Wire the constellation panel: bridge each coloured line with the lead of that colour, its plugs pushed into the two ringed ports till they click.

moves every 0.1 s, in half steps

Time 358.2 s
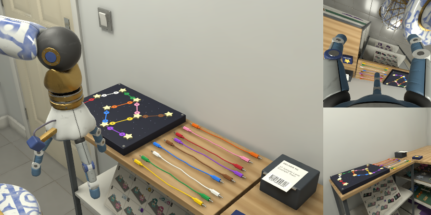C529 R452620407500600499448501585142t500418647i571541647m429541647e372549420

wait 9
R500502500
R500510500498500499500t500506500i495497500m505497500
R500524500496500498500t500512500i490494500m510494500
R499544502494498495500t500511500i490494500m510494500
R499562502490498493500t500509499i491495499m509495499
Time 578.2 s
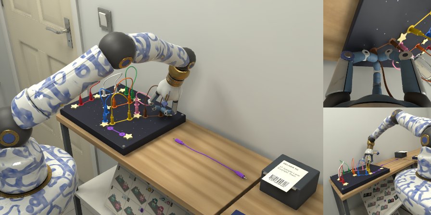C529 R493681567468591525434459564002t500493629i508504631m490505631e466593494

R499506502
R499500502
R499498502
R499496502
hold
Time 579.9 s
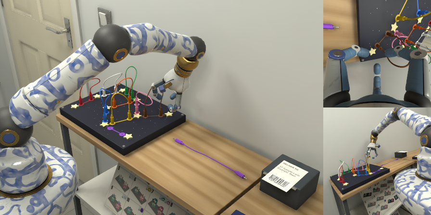C529 R499668559466590527470463588040t500472633i524514632m476514632e463586489

R521496446469592532500
R523500442468592533500
R523500442468592536500
R523500442468592536500
R522502444467590538500
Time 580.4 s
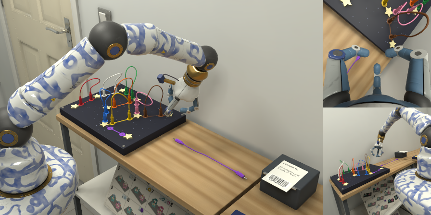C529 R505667543464587533564497577040t500472633i524514632m476514632e462582485

R519504447467590538500
R520508450466590539500
R515520459467588541500
R510534473466588542500
R506546485466586542500
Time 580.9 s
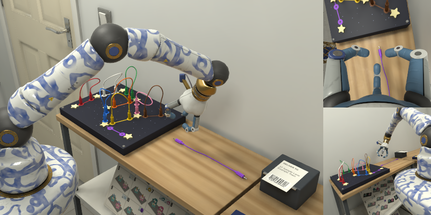C529 R509671531462584538591541500040t500472633i524514632m476514632e464584484

R503554492467582541500
R502556494472570534500
R503550492477554528500
R503538492484536518500
R504524495491520508500
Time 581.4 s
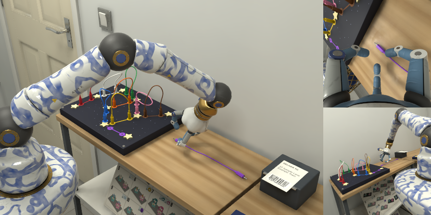C529 R510684529460582542559557443040t500472633i524514632m476514632e467591486

R501512496
hold
R500500500500500500500
hold
hold
R497504508t500504500i498499500m502499500
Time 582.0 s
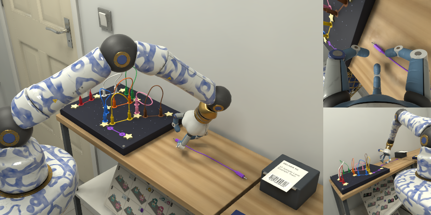C529 R510686529461582542556557440040t500472633i524514632m476514632e468592487

R495510514500498500500t500506500i496497500m504498500
R495516514
R496518509t500504500i496497500m504498500
R497520508i496498500m504498500
R496520505t500502500i496498500m504498500
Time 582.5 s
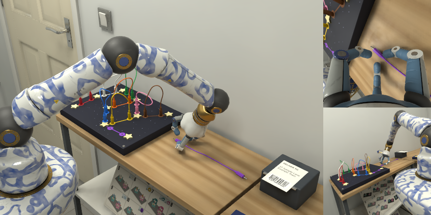C529 R509690532461582542556557441028t500479633i519511632m481511632e469594488

R498514503t500503500i496498500m504498500
R499508502t500503500i496498500m504498500
R500506500t500504500i496498500m504497500
Rt500504500i496498500m504498500
Rt500504500i496498500m504498500
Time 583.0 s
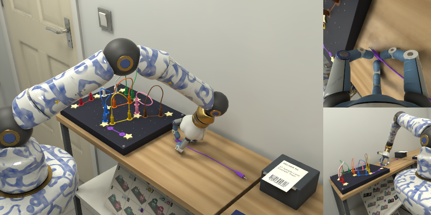C529 R509692532461582542556557441016t500483633i514508632m486507632e469595489

Rt500504500i496498500m504498500
Rt500505499i496498500m504498500
Rt500505499i496498500m504498500
R500494500t500505500i500501500m500501500
R500486500t500500499i498499498m503500498
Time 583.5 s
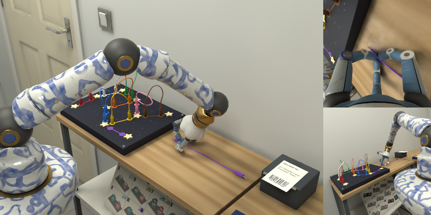C529 R509692532461582542556557440007t500490632i511506633m489505633e469595489

R500478500t500502498i493497495m507497495
R500472500t500504496i490494493m510494493
R500468500t500506496i489494492m511494492
R498468499
R500474500
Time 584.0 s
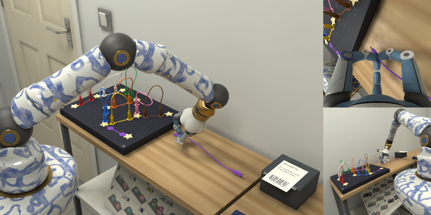C529 R509685532461582542556557440005t500491630i510505633m490505633e467591488

R500478500
R500488500t500504498
Rt500503499
hold
hold
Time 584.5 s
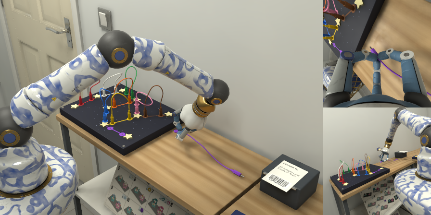C529 R509682532461582542556557440004t500492630i510505633m490505633e466590488

hold
hold
Ri488495490m512495490
hold
R494492501497500498500
R490482500492500491500
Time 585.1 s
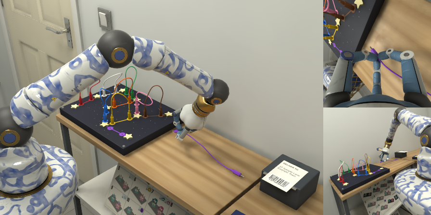C529 R509682532461583541557556440004t500492630i510505633m490505633e465589488

R480464500484498481500t500502500
R471448499476498472500
R462434497469500467500
R457428498466498462500
R451430499463498460500
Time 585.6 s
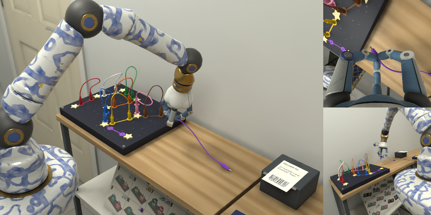C529 R501668531484597521568526431005t500492630i510505633m490505633e445569493

R445436497460498460500
R436450495460498460500
R428466496461498461500
R423484500463500463500
R419502505463500463500t500501501m513495489
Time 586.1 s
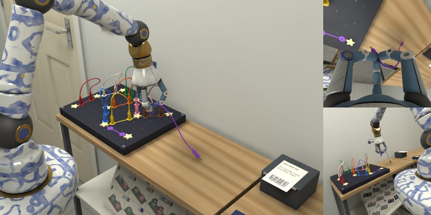C529 R485657529519597487569477432005t500492630i510505633m490505633e417556495

R419522515466498465500
R421536523468498469500
R424544528473500475500t500506497i489494492m511494492
R430546530480500480500
R445544524487500488500
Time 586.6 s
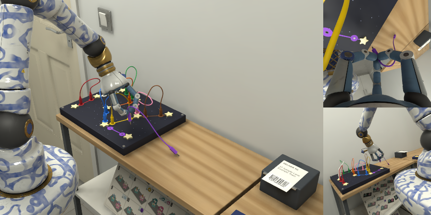C529 R465666535544583464559444442003t500491632i509504632m491505632e405559508

R462540517494500495500i489495492m511494492
R478532509498500499500t500507495
R490522503
R497512500
hold
